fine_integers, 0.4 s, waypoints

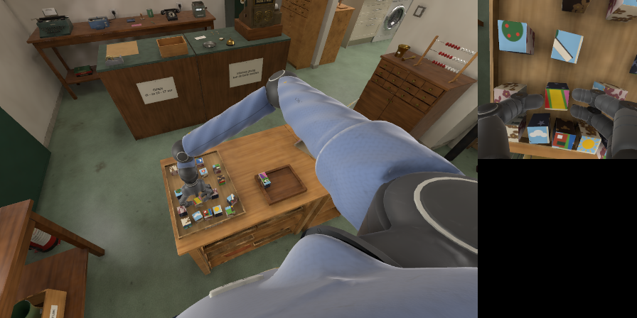R 647 -78 42, 0 1 -100, 1 -100 -1, 44, tips 0 -34 159, 15 33 160, -15 33 161. Base. Head -28 50. Camera 126 -41 959, 56 -30 -77, -47 -88 0
64685,-7795,4214,-31356,-216,-3,4425,0,-3393,15888,1517,3272,15994,-1517,3291,16054,0,0,0,-4877,8740

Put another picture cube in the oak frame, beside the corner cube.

64707,-7794,4220,-31362,-217,-10,3118,0,-3138,15792,1517,3070,15994,-1517,3075,15954,-2,1,2,-4866,8739
